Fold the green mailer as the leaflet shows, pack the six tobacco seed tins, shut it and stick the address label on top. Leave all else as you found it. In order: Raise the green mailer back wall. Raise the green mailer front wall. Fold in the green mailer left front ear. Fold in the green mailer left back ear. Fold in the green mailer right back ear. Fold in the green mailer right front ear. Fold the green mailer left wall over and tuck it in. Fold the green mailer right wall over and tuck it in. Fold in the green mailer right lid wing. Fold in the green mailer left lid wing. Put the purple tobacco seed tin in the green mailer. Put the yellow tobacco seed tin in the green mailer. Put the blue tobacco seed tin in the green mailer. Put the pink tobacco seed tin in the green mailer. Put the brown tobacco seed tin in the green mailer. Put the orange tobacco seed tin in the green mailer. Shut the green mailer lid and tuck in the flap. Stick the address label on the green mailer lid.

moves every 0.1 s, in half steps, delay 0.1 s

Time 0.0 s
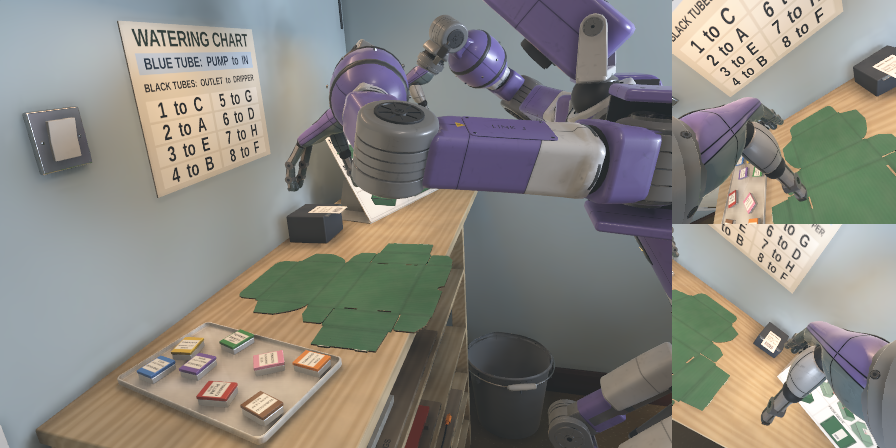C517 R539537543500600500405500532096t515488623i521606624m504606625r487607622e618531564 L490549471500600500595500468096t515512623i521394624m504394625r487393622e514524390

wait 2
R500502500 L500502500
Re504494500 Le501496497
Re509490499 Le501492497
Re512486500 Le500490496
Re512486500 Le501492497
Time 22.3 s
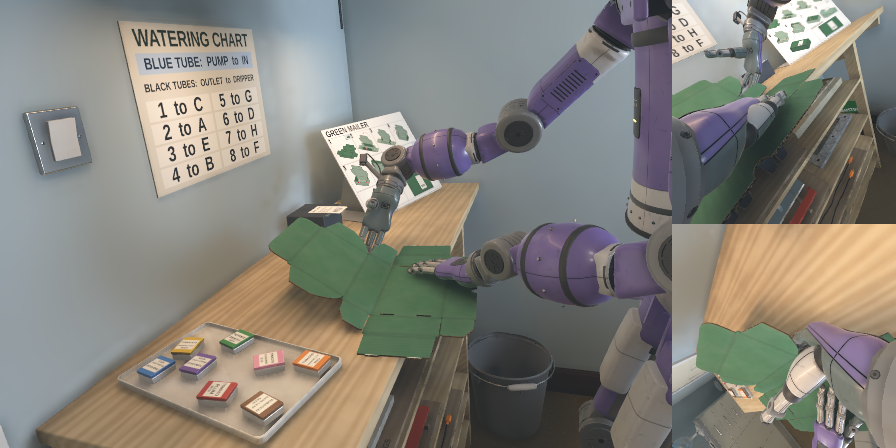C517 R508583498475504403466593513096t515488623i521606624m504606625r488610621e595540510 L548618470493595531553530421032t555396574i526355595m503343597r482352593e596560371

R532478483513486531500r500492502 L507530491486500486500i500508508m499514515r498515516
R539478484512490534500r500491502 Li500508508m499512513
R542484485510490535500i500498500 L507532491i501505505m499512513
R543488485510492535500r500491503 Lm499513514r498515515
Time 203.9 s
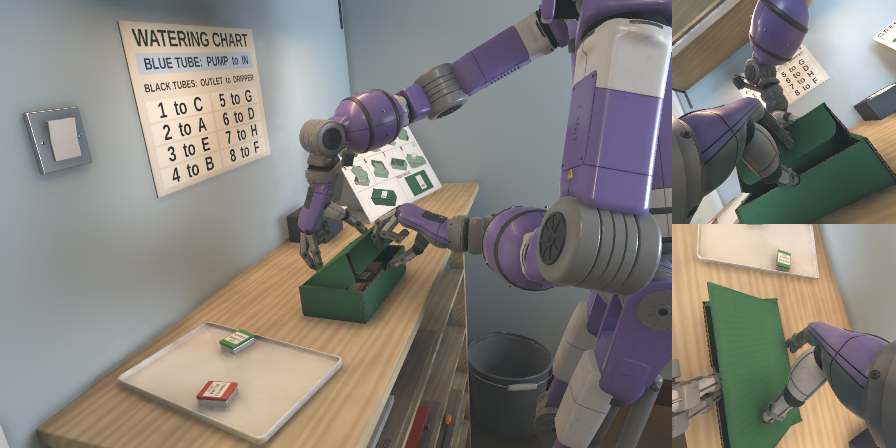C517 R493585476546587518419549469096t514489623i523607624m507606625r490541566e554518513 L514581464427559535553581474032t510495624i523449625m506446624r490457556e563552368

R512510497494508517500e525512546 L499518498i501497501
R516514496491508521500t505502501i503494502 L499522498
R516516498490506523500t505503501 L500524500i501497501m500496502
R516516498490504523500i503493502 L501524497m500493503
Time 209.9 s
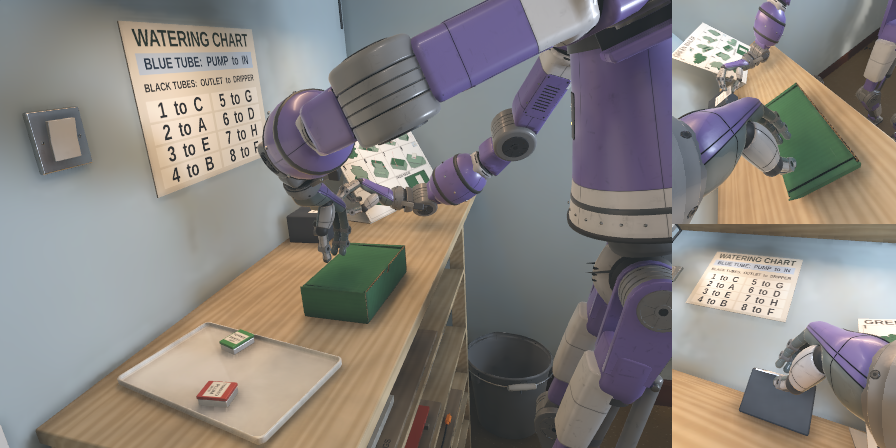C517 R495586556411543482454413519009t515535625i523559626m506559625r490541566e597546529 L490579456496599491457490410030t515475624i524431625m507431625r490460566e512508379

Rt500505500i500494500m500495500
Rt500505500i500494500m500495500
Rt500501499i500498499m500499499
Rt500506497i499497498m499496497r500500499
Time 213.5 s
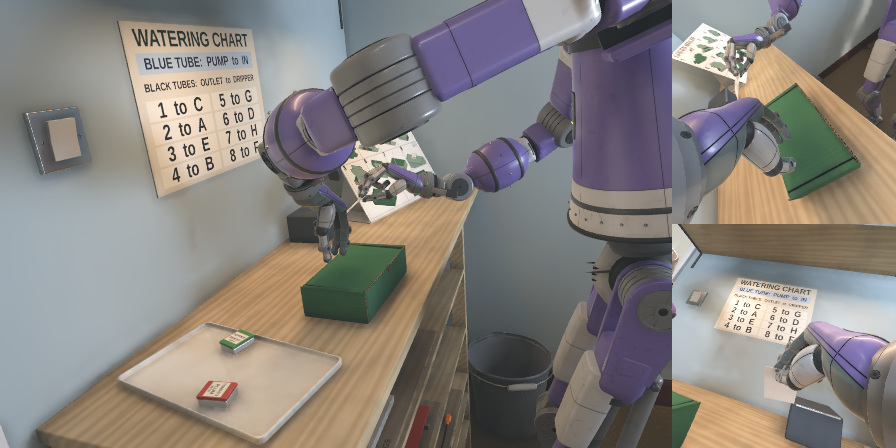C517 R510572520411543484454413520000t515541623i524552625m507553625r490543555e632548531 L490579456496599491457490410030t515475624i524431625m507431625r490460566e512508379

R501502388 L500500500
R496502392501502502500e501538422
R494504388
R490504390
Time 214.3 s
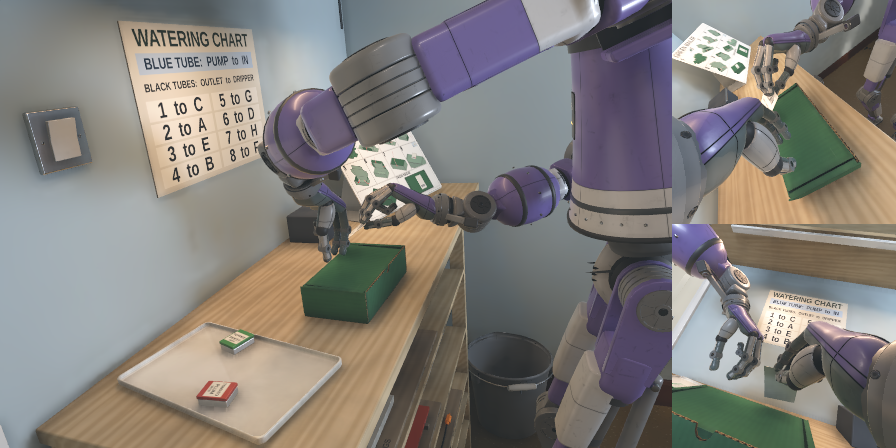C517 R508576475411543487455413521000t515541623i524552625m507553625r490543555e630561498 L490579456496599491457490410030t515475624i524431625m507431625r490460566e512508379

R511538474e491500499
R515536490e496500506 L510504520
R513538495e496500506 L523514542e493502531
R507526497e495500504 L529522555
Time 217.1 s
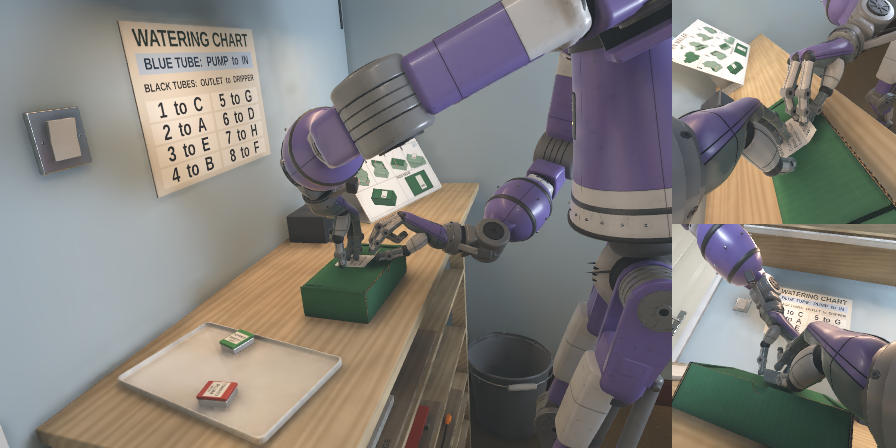C517 R511586469411543486455413521005t513535624i523556625m506555624r490543555e618558513 L496587469496600492458491410030t515475624i524430625m506431625r490460566e512512388

R500492500t502494500i500505500r500497507 L499516498
R500490500t503496499m501503500r500499506
R506492498t503499500r500500505 Lm500495502
R515494494t504501500 Li501492501
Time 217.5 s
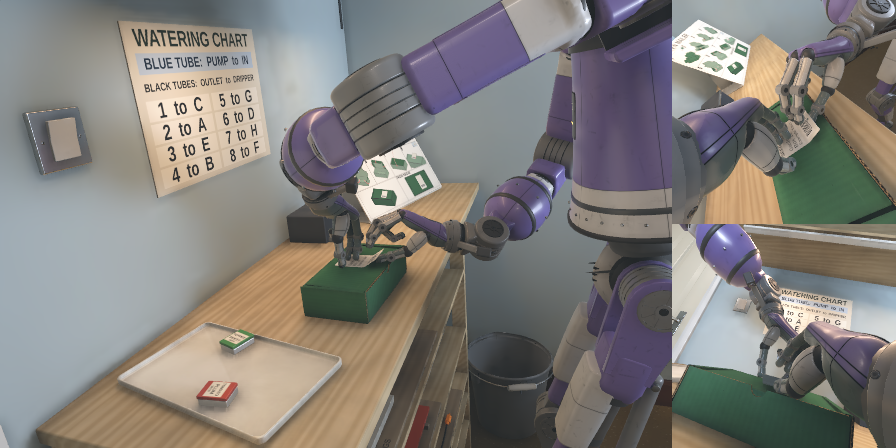C517 R511584469411543486455413521022t513525624i523562625m506562625r490540564e619558513 L496587469496600492458491410030t515475624i524430625m506431625r490460566e512512388

R528494489t504504500
R540494482t505506499 Li500493501
R549494478t507507499 Lm499495502
R558492477t508508498
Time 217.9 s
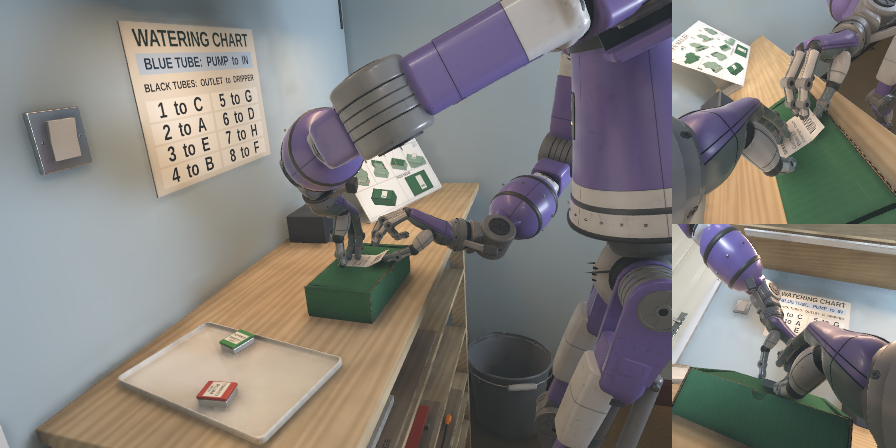C517 R515584467411543487455413521022t511525625i523562625m507562625r490540566e623558513 L497587469497600493458492410032t515475624i525427626m507430625r490460566e512513388

R568484488t509508498e546488518 L495508493i498498501
R579474509t508508499e545474549 L495486493i498499501
R577472542t498501500e545462570 L514472488494492502500i498501501
R566472568t496499501e547452576 L555472476496478501500i500504499m501502499
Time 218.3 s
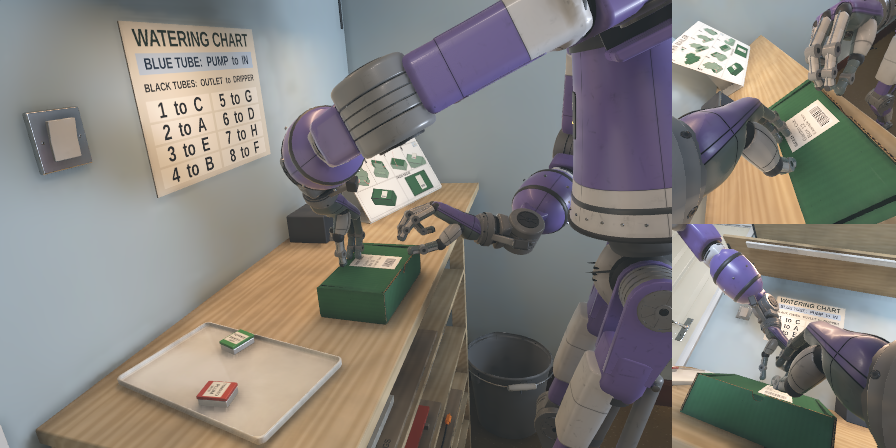C517 R530580467411543486455413521014t519533623i523562625m507562625r490540566e633553522 L496585468496600492458491410035t515475624i524425627m506426627r490460566e511510386

R558470580e545446575 L572492469498474501500i500505499m501504499
R555468584e542438574 L544510480502484499500m501504499
R544476568e532446558 L513528495m500503499
R519486538 L498532501
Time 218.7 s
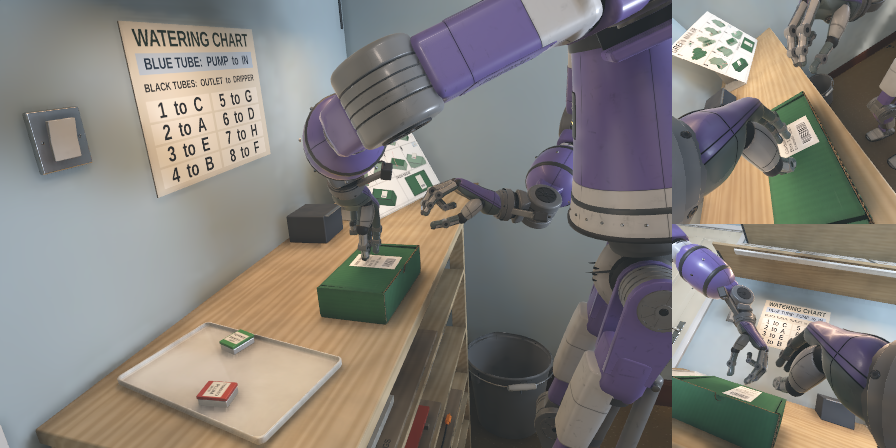C517 R543573483411544486454414521016t515531624i523562625m507562625r490540566e642541537 L507585463497599491471490405031t515475624i523430626m507430626r490460566e513509378

L500528500
L502514499
L500500496
L499478496i501499500
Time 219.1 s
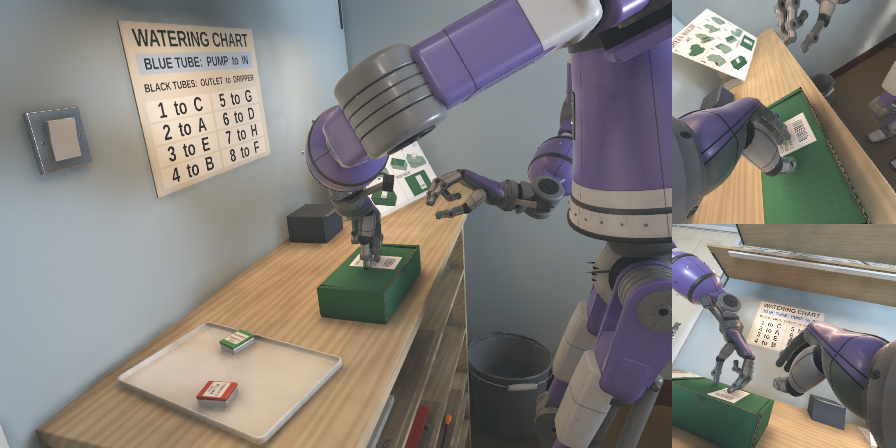C517 R544572486411543486455413521016t515531624i523562625m507562625r490540566e642540537 L507588464497600491471491405029t515475624i523431625m506432625r490460566e513511379

L498466501m500499500
L500474500
hold
L500500500
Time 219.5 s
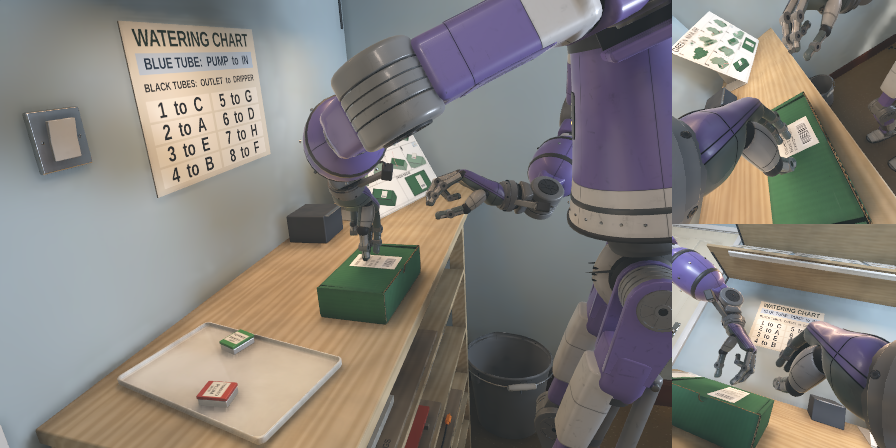C517 R544572486411543486455413521016t515531624i523562625m507562625r490540566e642540537 L507583463497600491471490405030t515475624i524431625m506431625r490460566e513508377

hold
hold
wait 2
L501502502
hold
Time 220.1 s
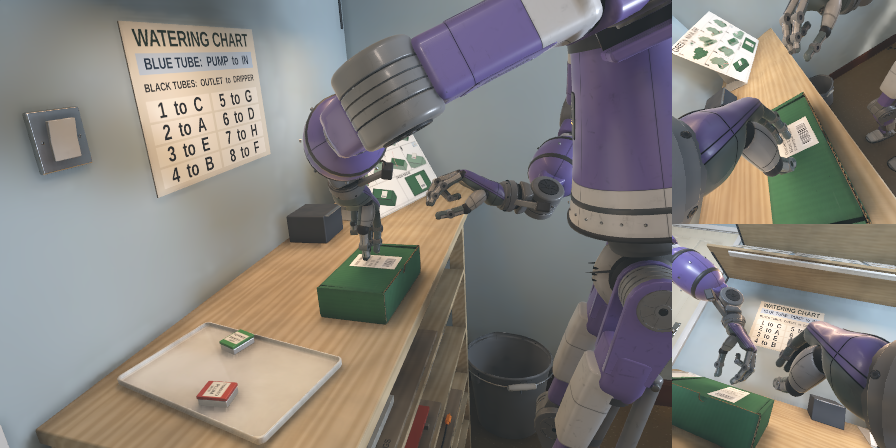C517 R544572486411543486455413521016t515531624i523562625m507562625r490540566e642540537 L507583464497600490471490405030t515475624i524431625m506430625r490460566e513508378

hold
hold
L527504491
L548512485500498500500
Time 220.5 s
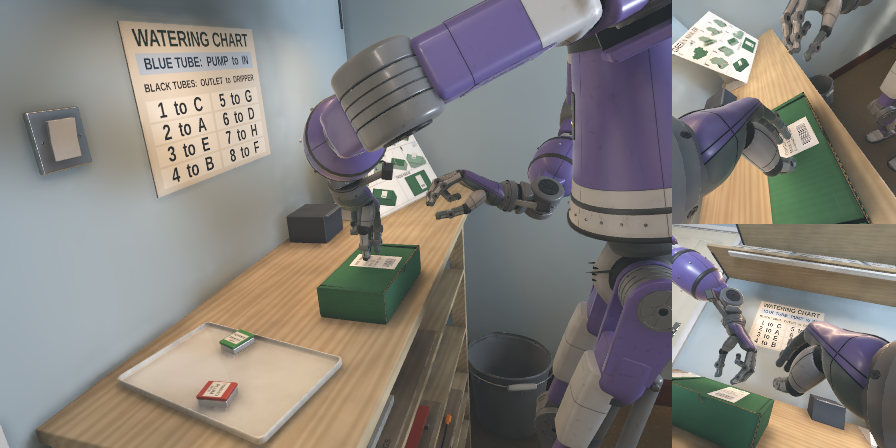C517 R544573486411543486455413521016t515531624i523562625m507562625r490540566e642540537 L510584463497599490471490405030t515475624i524431625m506430625r490460566e513509377

L536526488e507506491
L515536494e503510503
L500526500
L500508500
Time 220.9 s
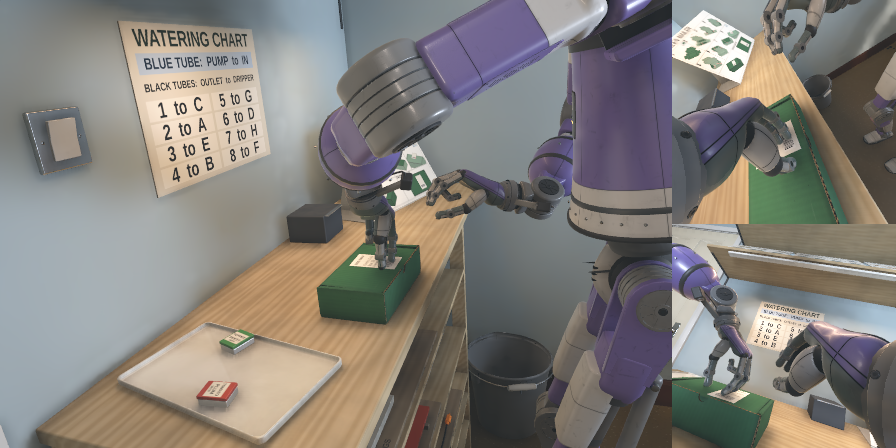C517 R544573486411543486455413521016t515531624i523562625m507562625r490540566e642540537 L514588462497600491472491404028t515475624i524432625m506432624r490460566e514510376

L499484496
L499466498m500499501
L498468501
hold
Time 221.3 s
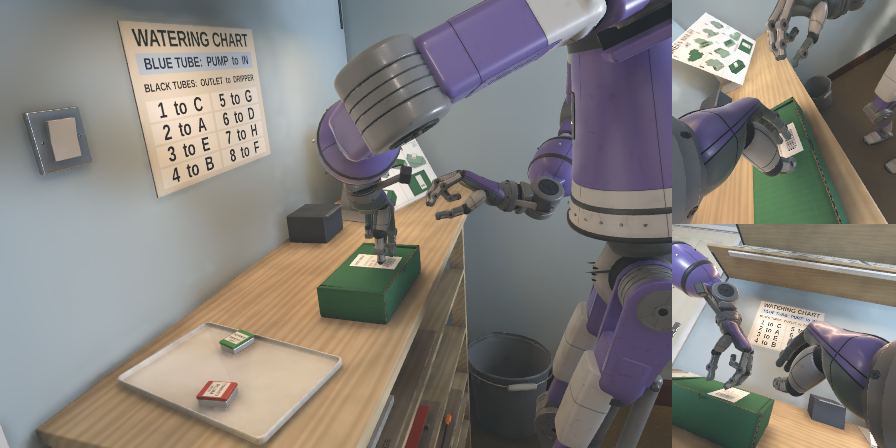C517 R544572486411543486455413521016t515531624i523562625m507562625r490540566e642540537 L513583462497600491472490404030t515475624i524431625m506430625r490460566e514508375

L500498500
hold
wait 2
R507500517502490499500t500494500i500506500m500506500 L491476467502488499500t500506500i500494500m500494500
R515500533504478499500t500488500i500512500m500512500 L483454429504474500500t500512500i500489500m500489500
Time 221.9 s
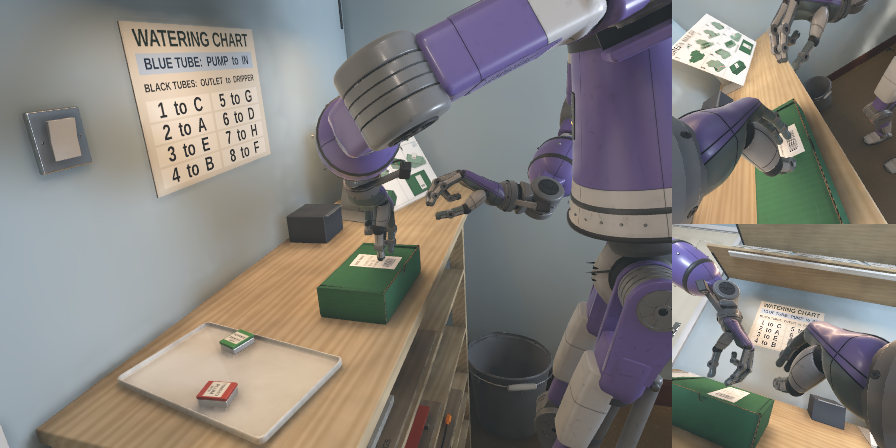C517 R544573486411543486454413521016t515531624i523562625m507562625r490540566e642538539 L513583461497600491473490404030t515475624i524430625m506430625r490460566e514507372

R517498538506474500500t500484500i500516500m500516500 L480450411506468500500t500516500i500484500m500484500
R517498536506474500500t500482500i500517500m500517500 L480456407508468499500t500518500i500483500m500483500
R517498536506474498500t500482500i500518500m500517500 L481464404508468499500t500518500i500482500m500482500
R517498538506474498500t500482500i500518500m500518500 L484468401506468500500t500518500i499486501m500482500
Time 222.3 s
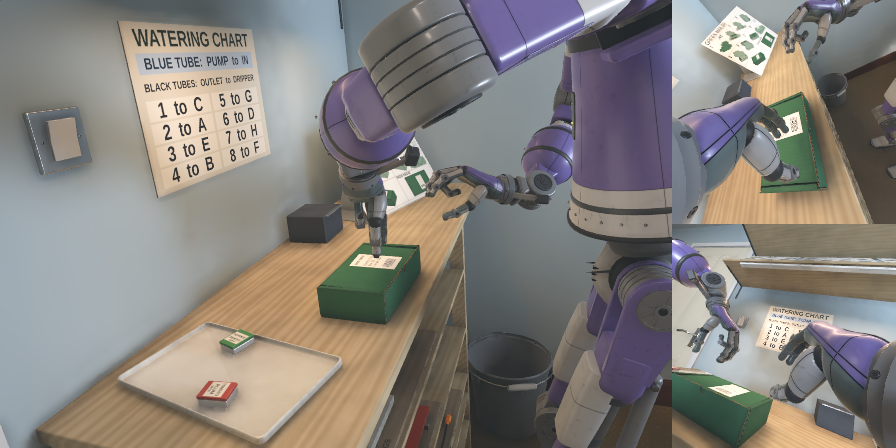C517 R548572494415545471451413508053t515513624i524581626m507581625r490540566e642527549 L509572443499600495495495400068t515494624i524411626m506412626r490460566e525499350

R516498539506474500500t500482500i500518500m500518500 L487476397506468498500t500515499i499487499m500485500
R516498535506476500500t500483498i500513499m500517500 L488484406506470498500i500492498
R508498520504484499500t500490498i500508499 L492492441504482500500
R503500507i500504499 L496496478
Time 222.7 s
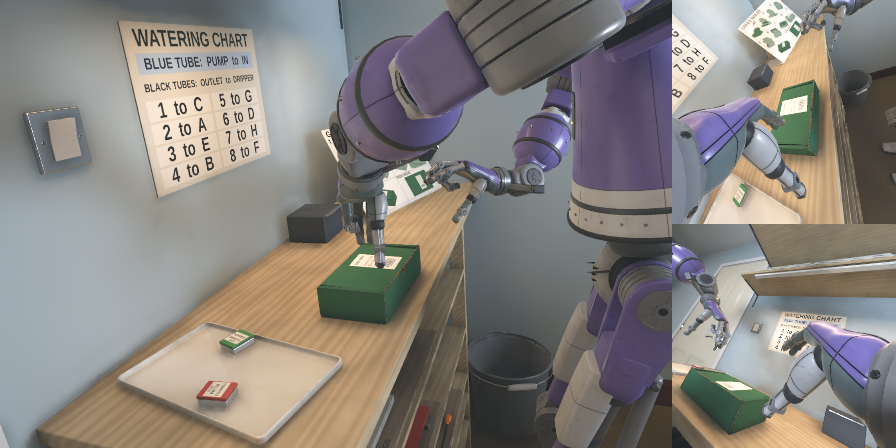C517 R552572501422547459450414495096t515491624i524602626m507604625r490540566e641518555 L506568423500600500518500402096t515511623i524398625m506394626r490460566e538493335

hold
hold
R500500500
hold
